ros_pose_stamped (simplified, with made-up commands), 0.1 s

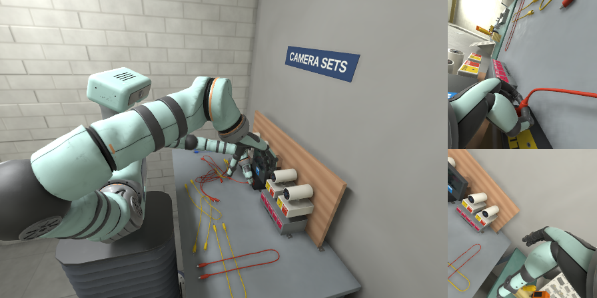R 360 -296 499, 0 0 -100, 100 0 0, 81, tips 13 -10 103, 18 89 104, 3 90 105. L 611 202 32, 33 -1 -95, 3 100 0, 0, tips 16 -30 89, 16 -49 91, 6 -38 53. Base. Camera 181 -668 779, 25 84 -48, 96 -26 5
right_pose: {position: {x: 0.3603, y: -0.2960, z: 0.4990}, orientation: {x: 0.708, y: 0.706, z: 0.000, w: 0.001}}
right_gripper: {position: 0.0806}
right_thumb: {thumb_x: 0.0126, thumb_y: -0.0103, thumb_z: 0.1033}
right_index: {index_x: 0.0178, index_y: 0.0890, index_z: 0.1043}
right_middle: {middle_x: 0.0034, middle_y: 0.0896, middle_z: 0.1053}
left_pose: {position: {x: 0.6107, y: 0.2019, z: 0.0324}, orientation: {x: 0.013, y: 0.986, z: -0.001, w: 0.165}}
left_gripper: {position: 0.0004}
left_thumb: {thumb_x: 0.0157, thumb_y: -0.0302, thumb_z: 0.0894}
left_index: {index_x: 0.0160, index_y: -0.0487, index_z: 0.0907}
left_middle: {middle_x: 0.0057, middle_y: -0.0377, middle_z: 0.0528}
base: {forward: 0.0000, left: 0.0000, turn_left: 0.000}

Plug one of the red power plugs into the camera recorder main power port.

right_pose: {position: {x: 0.3616, y: -0.2964, z: 0.4983}, orientation: {x: 0.708, y: 0.706, z: 0.000, w: 0.001}}
left_pose: {position: {x: 0.6183, y: 0.2026, z: 0.0329}, orientation: {x: 0.012, y: 0.986, z: 0.000, w: 0.166}}
left_gripper: {position: 0.0000}
left_thumb: {thumb_x: 0.0166, thumb_y: -0.0454, thumb_z: 0.0813}
left_index: {index_x: 0.0183, index_y: -0.0337, index_z: 0.0805}
left_middle: {middle_x: 0.0057, middle_y: -0.0376, middle_z: 0.0529}
base: {forward: 0.0001, left: -0.0001, turn_left: 0.000}
